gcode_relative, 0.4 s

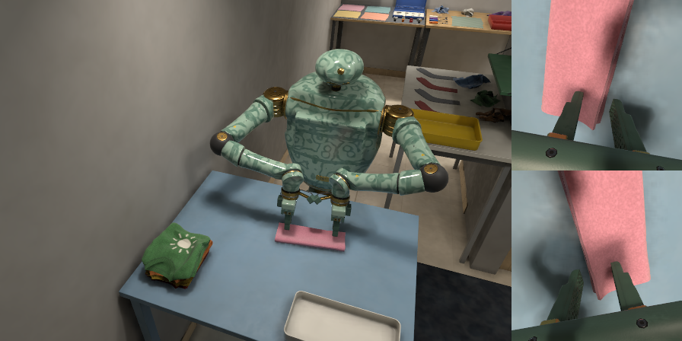R 424 -71 36, 19 3 -98, 97 15 19, 36. L 396 107 36, 19 3 -98, -97 -16 -19, 35. Base. Camera 1433 199 1072, -74 -29 -60, -36 93 -2

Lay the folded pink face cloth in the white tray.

T1 G91 G1 X0.1 Y0.4 Z-13.8
T2 G91 G1 X0.3 Y-0.1 Z-13.9
